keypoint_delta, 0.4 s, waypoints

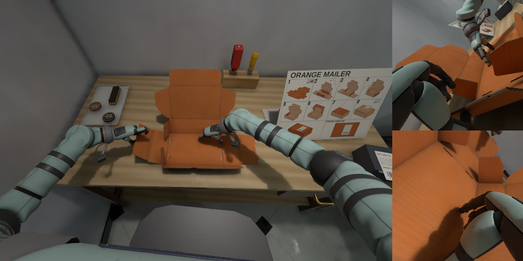R 56 643 370, -1 100 4, -98 -2 20, 62, tips 13 -13 101, 13 87 104, 5 36 63. L -219 574 345, 45 87 21, -79 49 -37, 26, tips 13 -12 90, 13 -66 91, 5 -37 62. Base. Head 5 52. Camera 654, 0 83 55, 100 1 0

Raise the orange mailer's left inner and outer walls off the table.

R502513498485501503515501497t503508502i501486503m500500500 L538466498537484508525479497t501499500i500500500m500500500 B500500500 E499499
